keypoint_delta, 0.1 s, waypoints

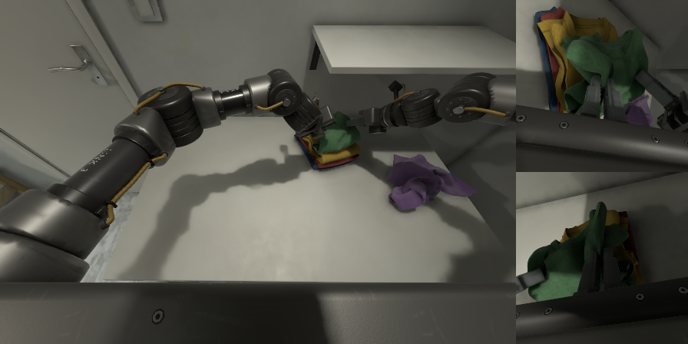R 330 432 518, -37 71 59, 93 26 26, 6. L 217 428 486, 53 68 50, 80 -60 -4, 6. Base. Head 0 54. Camera 574, 0 81 58, 100 0 0

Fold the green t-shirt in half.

R517497499477480501466481502 L502484490500485517492489522 B500500500 E498495
